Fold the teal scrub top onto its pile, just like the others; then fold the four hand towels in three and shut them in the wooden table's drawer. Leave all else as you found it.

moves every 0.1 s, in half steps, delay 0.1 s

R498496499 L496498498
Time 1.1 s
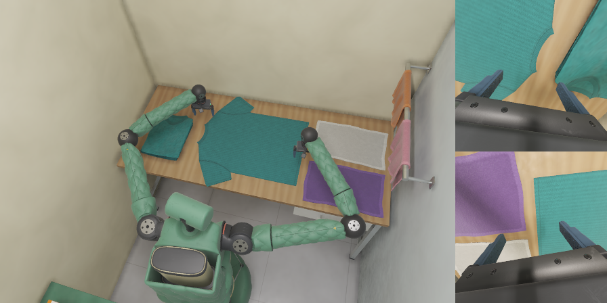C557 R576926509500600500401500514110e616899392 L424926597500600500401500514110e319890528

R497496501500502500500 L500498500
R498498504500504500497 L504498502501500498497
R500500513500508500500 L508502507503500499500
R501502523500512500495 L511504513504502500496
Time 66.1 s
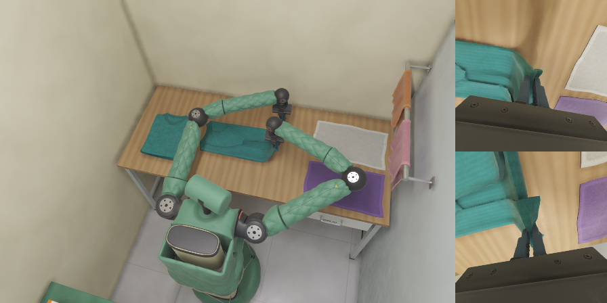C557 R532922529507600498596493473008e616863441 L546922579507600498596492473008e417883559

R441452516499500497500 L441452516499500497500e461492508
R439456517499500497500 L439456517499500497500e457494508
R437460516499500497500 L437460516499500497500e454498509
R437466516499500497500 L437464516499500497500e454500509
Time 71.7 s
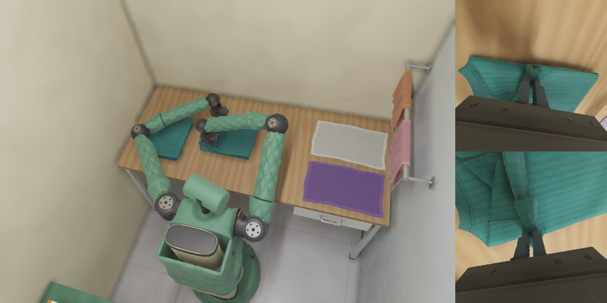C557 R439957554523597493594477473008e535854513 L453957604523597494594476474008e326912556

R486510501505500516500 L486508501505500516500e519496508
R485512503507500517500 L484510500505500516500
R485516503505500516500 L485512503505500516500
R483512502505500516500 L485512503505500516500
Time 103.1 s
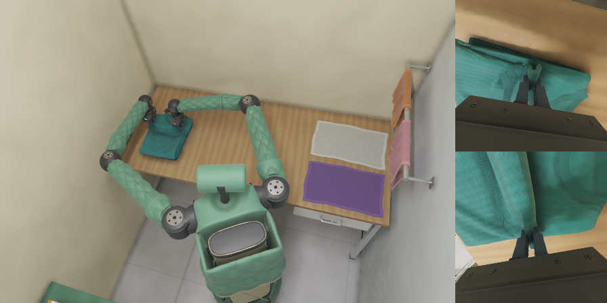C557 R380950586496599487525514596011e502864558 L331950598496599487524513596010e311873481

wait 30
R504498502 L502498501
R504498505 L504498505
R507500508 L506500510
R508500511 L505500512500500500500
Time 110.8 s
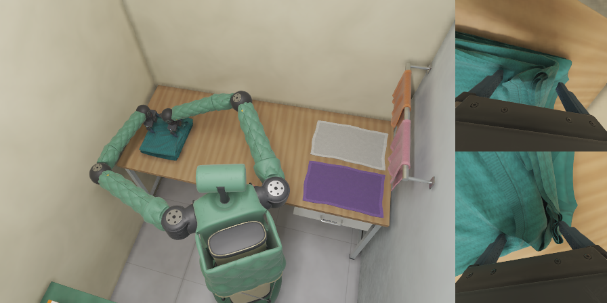C557 R378951594507597524524475594109e491852555 L337951604507597525524474594109e301878468

R518496546 L516496545e544510556
R517498544 L515498543
R516498541 L513496539
R513496539 L513494539
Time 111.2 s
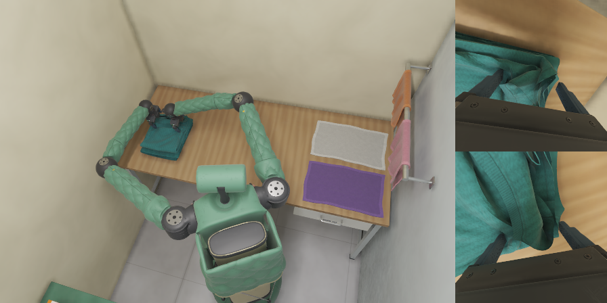C557 R380951603506597524524475594109e493854555 L339951613506597525524474594109e308878477

R513498534 L513496534
R514498533 L512498532
R514500533 L512498532
R512500532e479524497 L514498533
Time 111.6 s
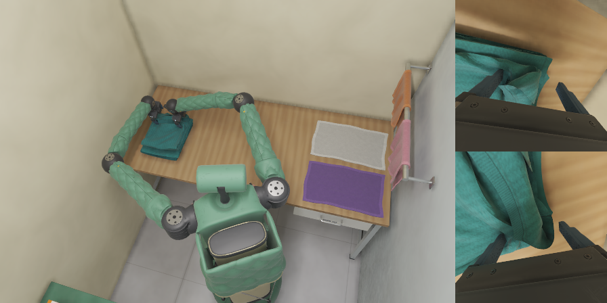C557 R383951611506597524524475594109e494856556 L341951621507597525524474594109e314880484

R512498532 L514498533
R514496533 L512498532
R514500533 L512500532
R513498534 L512496532
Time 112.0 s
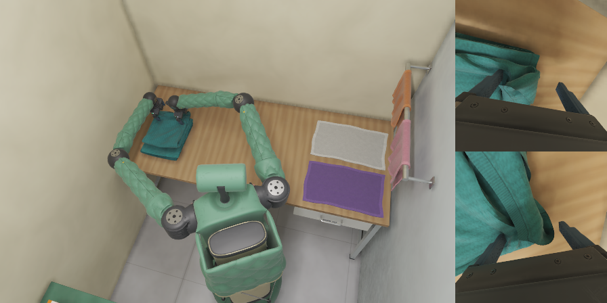C557 R385951619506597524524475594109e493858556 L344952630507597525524474594109e321880490

R514500533503500499500 L511496534
R515498535504500500500 L514496537503500499500
R515498540505500498500 L516496538504500500500
R515498543505500498500 L516496541504500500500
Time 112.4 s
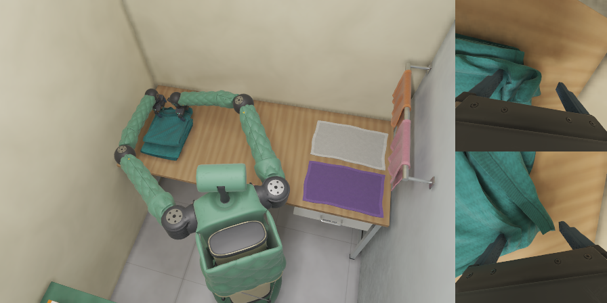C557 R387951626506597525524474593109e492860556 L345952637507596525524474594109e329882497

R515498540505500498500 L516496541504500500500
R517498539505500498500 L515498535504500500500e574516545
R513498530505500498500 L512498527505500498500e565514540
R511498522505500498500 L508494518
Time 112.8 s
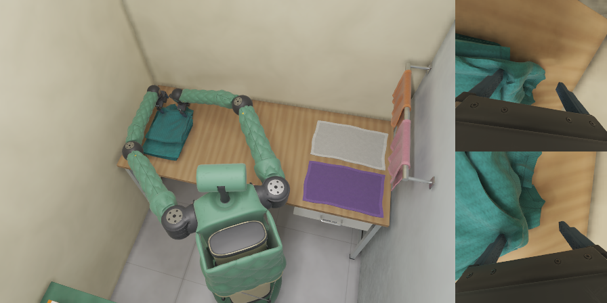C557 R389951635507596528524471593109e491862556 L348952645507596528524471593109e337882503

R506494510 L504490509504500500500
R504490500 L504486502
R503480495 L502478496
R503472495 L502470492
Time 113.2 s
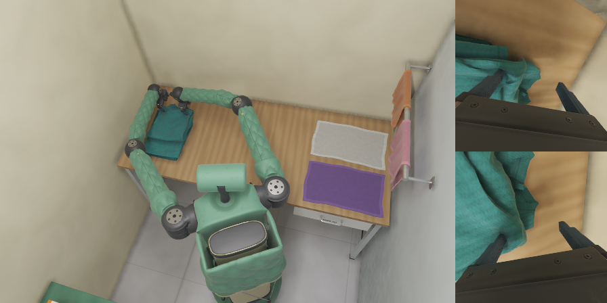C557 R390950636508595529524470592109e491861555 L348950647508595530524469592109e338881503

R502466492 L501464489
R500464488502500501500 L500462488
R500464488 L500464488
R500468488 L500470487
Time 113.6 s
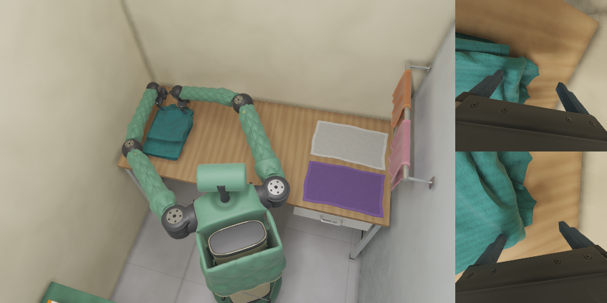C557 R390943635508595530524469592109e493856556 L348943646508595530524469592109e334878501

R500472488 L500472488
R498476487 L500474488
R499480490 L499478490
R500484491 L500482491
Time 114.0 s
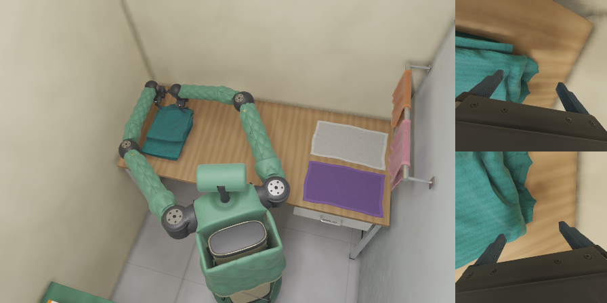C557 R389938633508595530524469592109e493853555 L347938643508595530524469592109e331876499

R502488492 L504486493
R503492495 L503490495
R502494496
hold
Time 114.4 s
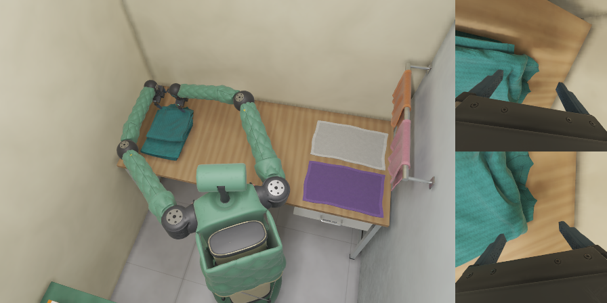C557 R389937632508595530524469592109e494852555 L347937643508595530524469592109e330875499

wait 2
R503496495500496500500 L501496494500496500500
R502496492500494500500 L500496491500494500500
R502496488498490499500 L497496489498490499500e524506518
R502496483496486498497 L495496484496484498496
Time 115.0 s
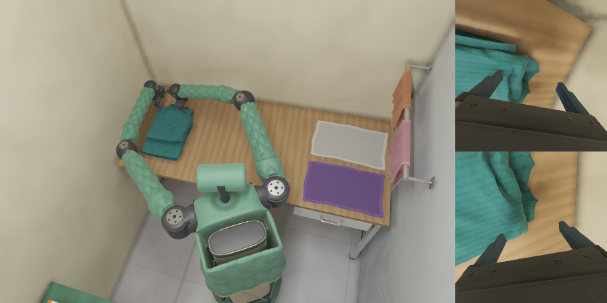C557 R388937631507595530521469593109e495851555 L347937642507595530521469593109e329875498

R502496476496480498500 L492496477496478498500
R501500469495474497494 L489498474495474497493
R500498466493470496500 L489496471495470497500
R500498463493466496497 L485498469493468496496
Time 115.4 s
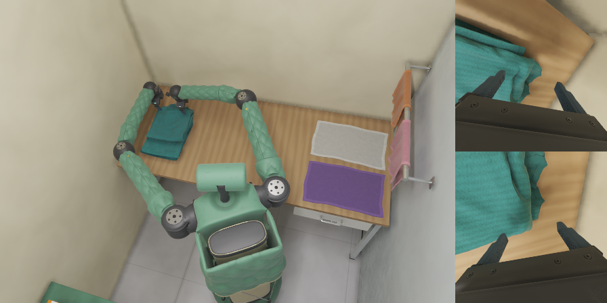C557 R388937625504596527501473596101e498851556 L344937636503596527500473596102e325873494

R501498464495466497500 L486498467493468496500
R501498464494468499497 L488496468493468496497e506502506
R501498462492468498500e497520501 L486496467493468496500
R501498462493466496496 L486494467492466498497
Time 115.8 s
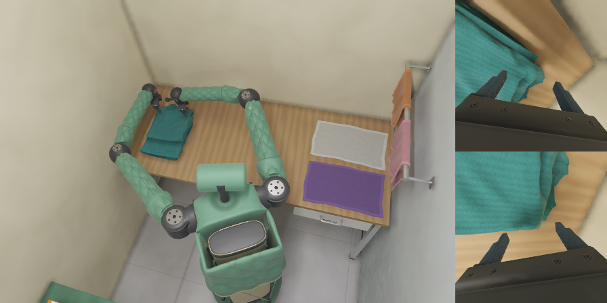C557 R388938618500597523479477595095e503851557 L341938631501597524479477595095e321871491

R500494463493466496500 L487494466493466496500
R501502460493466496497 L487500466493466496496
R502498462493468496500 L486500467493468496500
R502498462493466496497 L488498468493468496497
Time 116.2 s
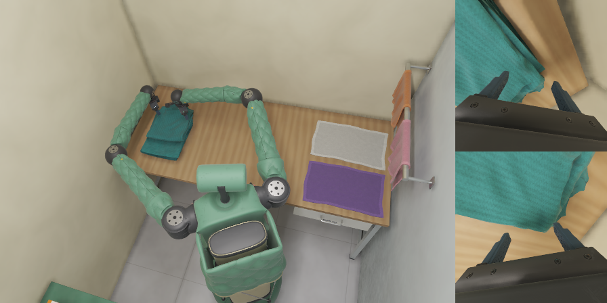C557 R388938610498598518455483587088e506850558 L338938624498598518455483587088e317870487

R501498462493466496500 L486496467493466496500
R501498462493468496496 L488496468493466496496
R501498462493468496500 L487496466492466498500
R502498462493466496497 L487498466492468498497e504506505
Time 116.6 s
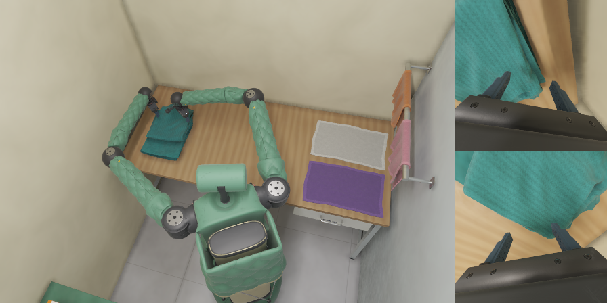C557 R388938602497599513433489574081e508851558 L334938617497599512433489573081e314870484

R502498462493466496500e486518501 L486498467493468496500e504504505
R502498462493468496497e488520500 L488496468495466497497
R501500460493466496500 L489498466493466496500
R501496464492468498497 L488496468493468496497
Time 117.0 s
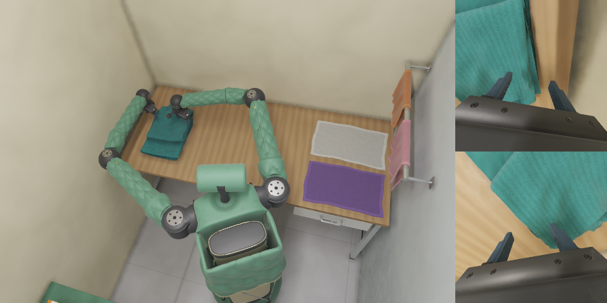C557 R388938593498600506415495552075e509852558 L331938609497600506415495552075e310868480

R501498464493470496500 L488500468493470496500
R504498468495472497500 L492498473495472497500
R502498471496476498500 L495496477495476497500
R503498479496482498500 L494496481496482498500
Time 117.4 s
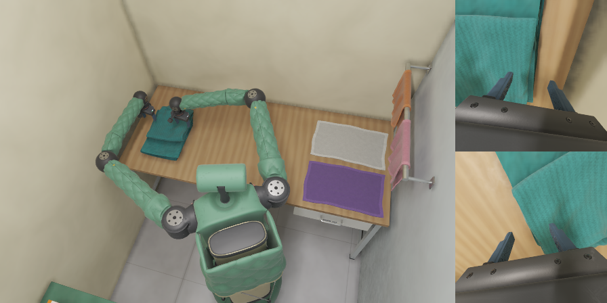C557 R388939587499600502406498535072e510853559 L328939604499600502406498535072e307869477

R501496485496488498500 L496496486498488499500
R502496492498494499497 L499498493498494499497
R503498495 L502496496
hold
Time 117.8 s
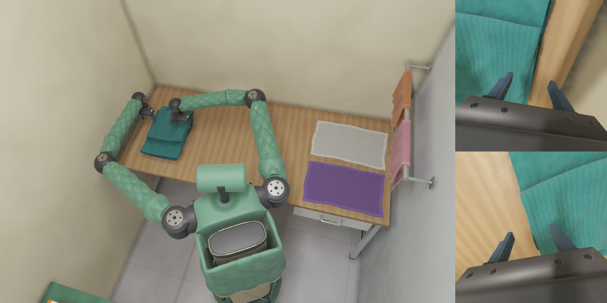C557 R388939584500600500404500527071e509853559 L327939602500600500404500527069e307869476

hold
hold
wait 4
R502496501
hold
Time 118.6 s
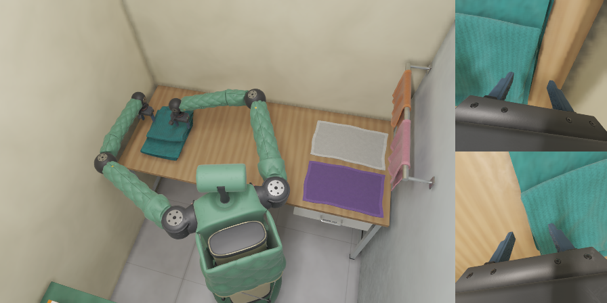C557 R388939584500600500404500527069e509853559 L327939602500600500404500527069e307869476

hold
hold
R503500499 L504500497
R504506502500500500496 L505506498500498500496
R504514505 L507514499
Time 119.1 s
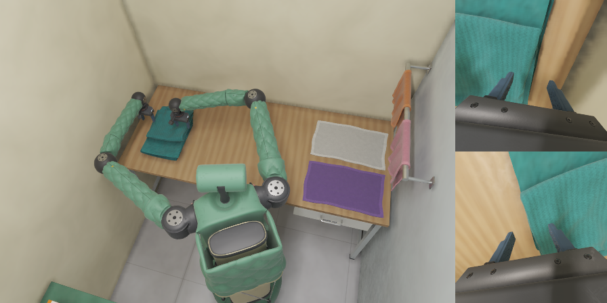C557 R388940585500600500404500528069e509854559 L328940601500600500404500527069e307870476

R503518506500500500492 L509520500500500500492
R503520506 L509522500e520518522
R505520507500500500496 L509524500500500500496e522514526
R504520509 L511522501e522524523
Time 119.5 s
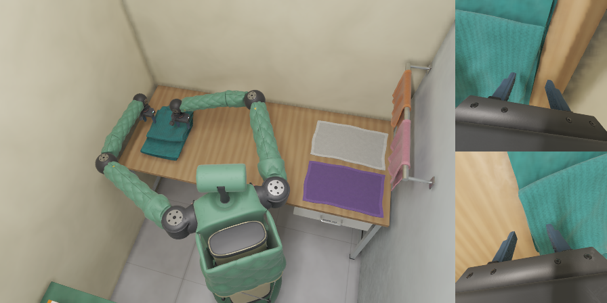C557 R388945587500600500404500527057e509857559 L329945602500600500404500527057e308871477

R504520509500500500496 L512522500502500501496e521524525
R505524507 L510526499e521528525
R504520509502500501496 L509522500500500500496
R503522506 L510524499
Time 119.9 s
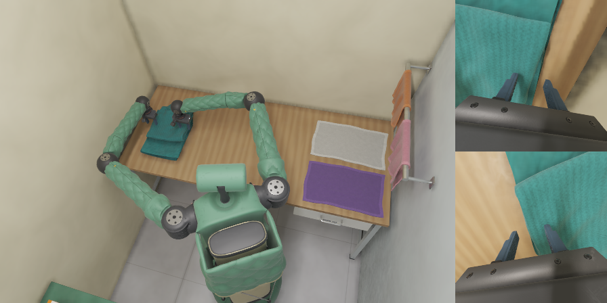C557 R388950589500600500404500527049e508860559 L331951602500600500404500527049e308874478

R503520506 L509520500
R503514506 L507514499
R504508505 L505508498
L505502498
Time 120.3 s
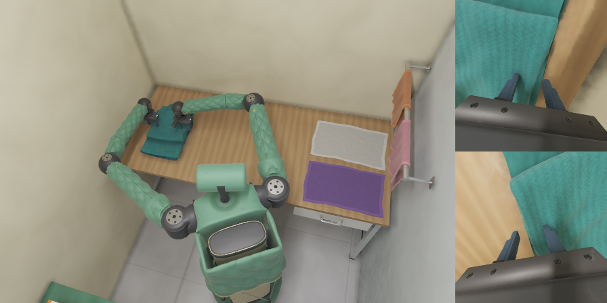C557 R388954591500600500404500527049e507862559 L332955603500600500404500527049e309876479

L504498497500500500497
L503496499
hold
hold
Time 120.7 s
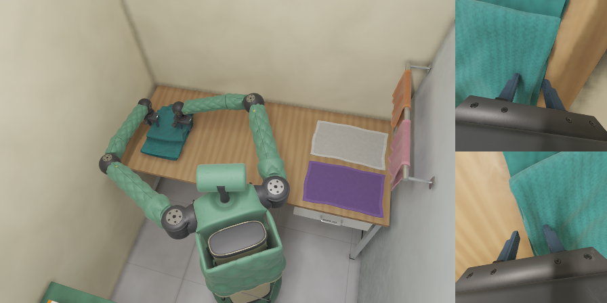C557 R389954591500600500404500527049e507862559 L332956603500600500404500527046e309877479

hold
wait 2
R501498498500500500493 L504496497502500501496
R500500500500500500488 L504498497502500501490
L504500497
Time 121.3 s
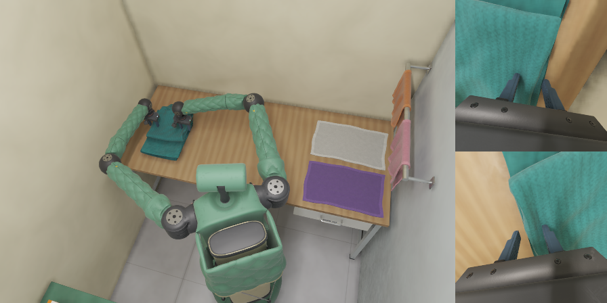C557 R388954591500600500404500527037e507863559 L332956603500600501404500527036e309877478

R501500498500500500495 L505500498499500502495
R499498497 L505498498
R498498499500500500494 L505496498500500500494
R500496500 L505496496
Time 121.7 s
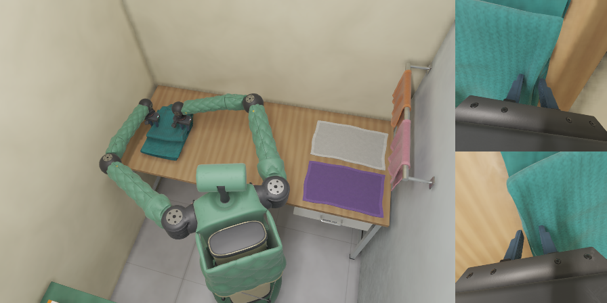C557 R388955591500600500404500527026e506863559 L333956603500600500404500527025e309877479

R500496500500500500494 L505498496500500500495
hold
R501498498499500502494 L505496498500500500494
R500498500
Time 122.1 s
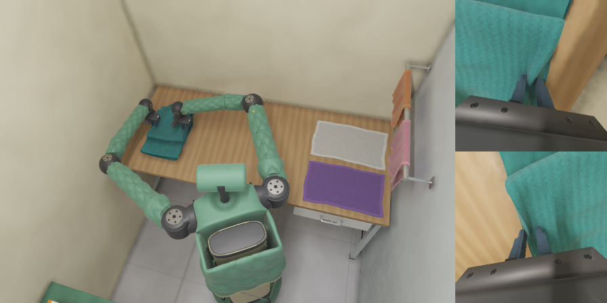C557 R387955591500600500404500527014e506863559 L333956602500600500404500527015e309877479

R500496500500500500496 L505498498500500500495
R499496497
R499498497502500501497 L504498497500500500497
L505496496
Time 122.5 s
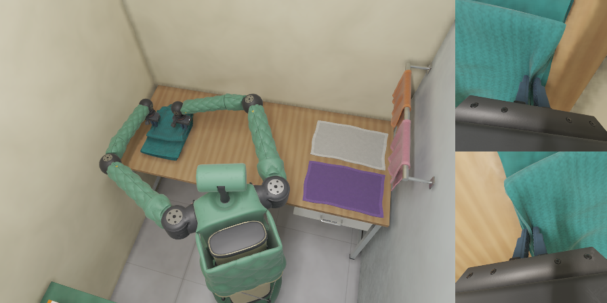C557 R387955591500600500404500527006e505863559 L334956602500600500404500527007e309877479

R500496500500500500500 L506496497
R500496500
R501498498500500500495 L504498497
R501498498 L504498497
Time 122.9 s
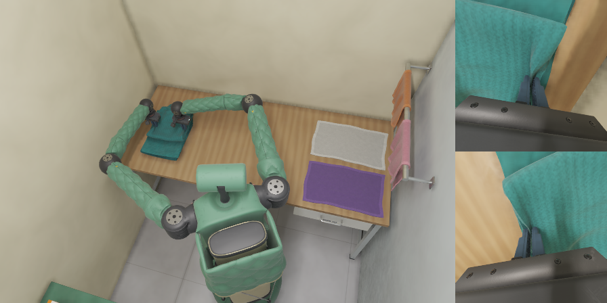C557 R386955591500600500404500527004e505863559 L334956602500600500404500527007e309877479

hold
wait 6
R502494496 L502494496
R502492496 L502492496
R501488494 L498486495
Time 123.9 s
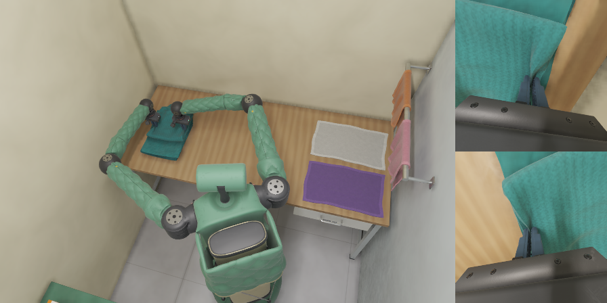C557 R386954591500600500404500527004e505863559 L334956602500600500404500527007e309877478

R502482492 L497480494
R501476489 L494476490
R500474487 L493474487e507494508
R498476483 L493474485
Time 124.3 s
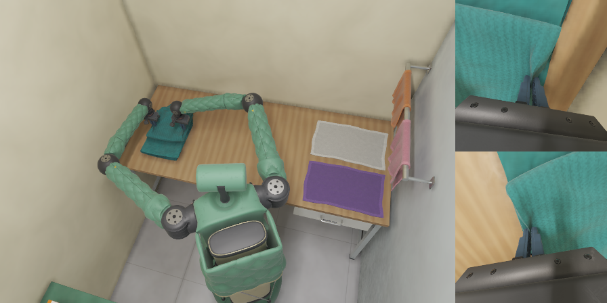C557 R386950589500600500404500527004e505861559 L333952600500600500404500527007e307874476

R499478481 L493474485
R499482481 L493478485
R497484480 L493480483
R498486478 L493484480
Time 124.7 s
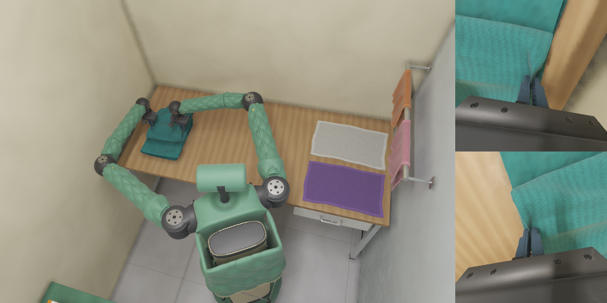C557 R385947585500600500404500527004e506859559 L330947597500600500404500527007e305872473

R497486476 L491486479
R496488475 L494488478
R496488475 L493488476
R495490472e480500496 L490488472
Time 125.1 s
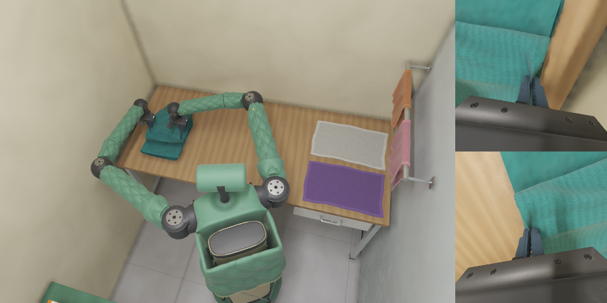C557 R383945581500600500404500527004e505857559 L329946593500600500404500527007e301871469

R494490469e480500496 L490488472
R493490467e479508497 L490488469
R495492468 L492488468
R495494468 L492492468
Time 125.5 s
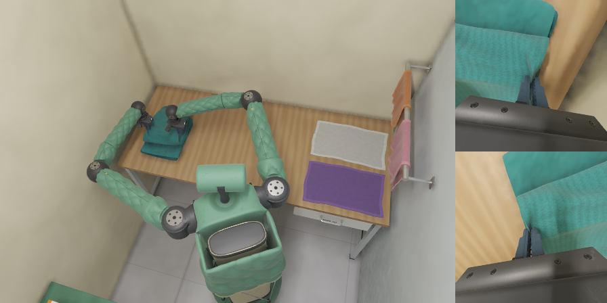C557 R381944573500600500404500527004e504855558 L326944585501600500404500527007e297871463

R493494467 L492494468
R492494468 L493494471e495502493
R496496475 L493494476e497502496
R499496481 L496494482e501506503
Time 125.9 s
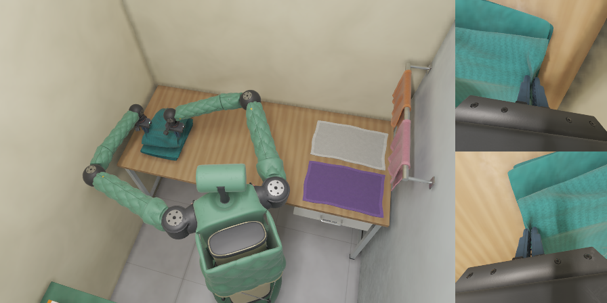C557 R380943568500600500404500527004e503854558 L325944580501600500404500527007e294870458

R500498487 L500496488e505510507
Le508508514
hold
hold
L502496496
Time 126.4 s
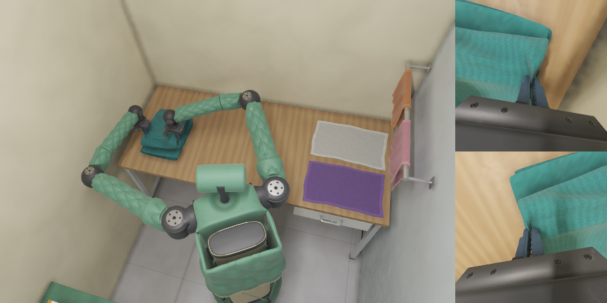C557 R379943566500600500404500527004e502854557 L324944579501600500404501527007e294870456

hold
R504494497 L501494498
R504486500 L502486501
R505478503 L505478503
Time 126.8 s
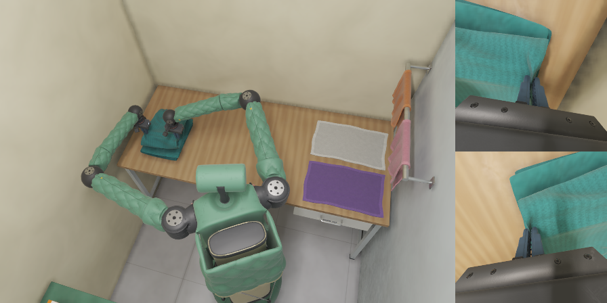C557 R379942566500600500404500527004e502853557 L324943579501600500404501527007e294870456

R509468505 L508468507
R510462508 L507462508
R510460508 L507458508
R508460507 L507458508
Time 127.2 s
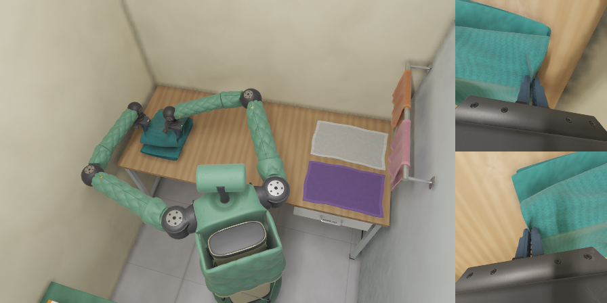C557 R381934568500600500404500527004e505850557 L325935581501600500404501527007e294867458

R508460507 L509458509e516490525
R508464507 L509462509e518486526
R507470504e490500497 L506468506e513494526
R507478504 L505476503
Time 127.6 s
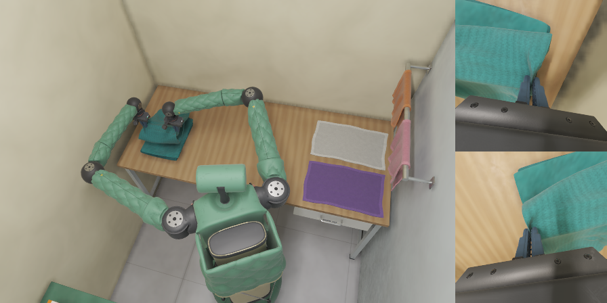C557 R382929570500600500404500527004e506847557 L326929583500600500404501527007e296864459

hold
R504498497
hold
hold
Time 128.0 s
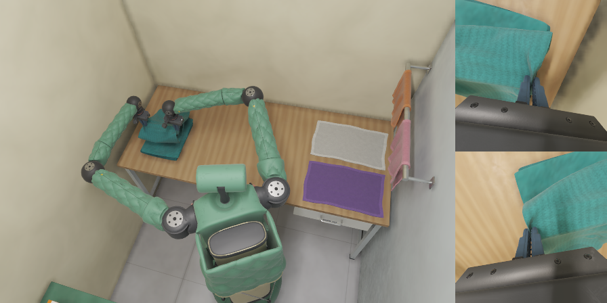C557 R382927570500600500404500527004e506846557 L327928583501600500404501527007e296863460

R503498495 L502496496
R504502493 L500500496502500501500
R501508489501500498500 L500506491
R500512488503500499500 L500512488502500501500
R497516485503500499500 L497518485504500500500
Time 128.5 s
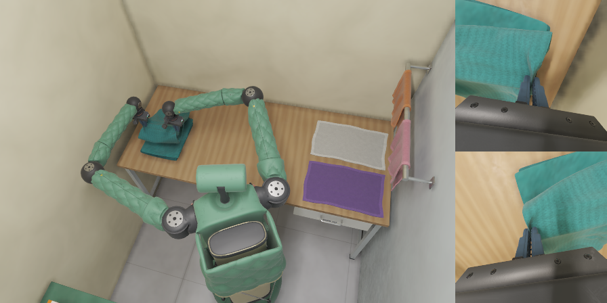C557 R381929569500600501404500527004e505846557 L326929582500600501404500527007e295864458

R499520481503500499500 L496520482
R498522478504500497500 L496522482503500499500
R498524478504500497500 L497522480503500499500
R497522480504500500500 L497522480504500500500
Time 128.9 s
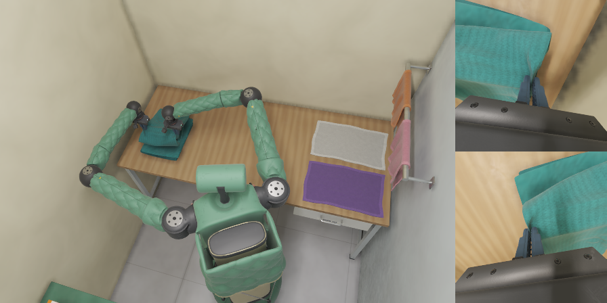C557 R380935565501600503404500527004e503848557 L325935578501600503404500527007e292867454

R497520480504500500500 L497520480504500500500
R498520478 L497520480504500500500e497514496
R498522478504500497500 L497520480504500497500e497512496
R498520478 L495518479504500497500
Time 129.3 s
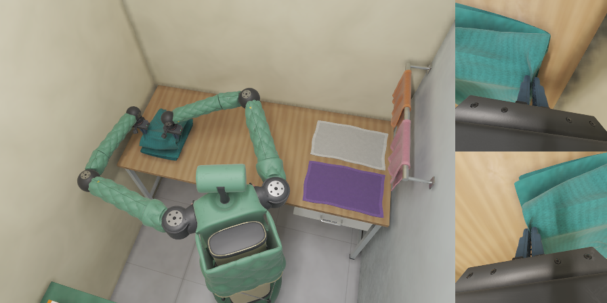C557 R379939561502600506404500527004e501849556 L324940575502600506404500527007e290869449

R496518477503500499500 L494518481504500500500
R497518480504500500500 L497520480504500500500
R497518480505500498500 L497518480
R498518478 L495516479503500499500
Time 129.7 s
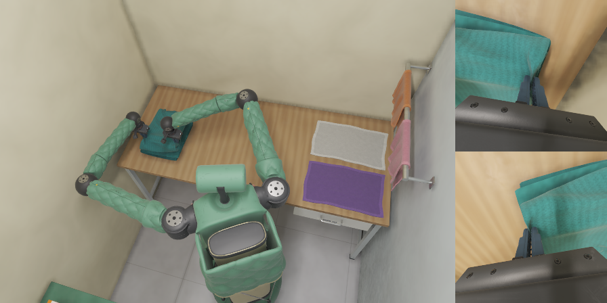C557 R378945556503600509404500527004e497850556 L323946570503600509404500527007e287872444

R496516477503500499500 L497516480504500500500
R496516477503500499500 L495516479504500500500
R498514478504500497500 L495514479503500499500
R498512483 L498512483503500499500
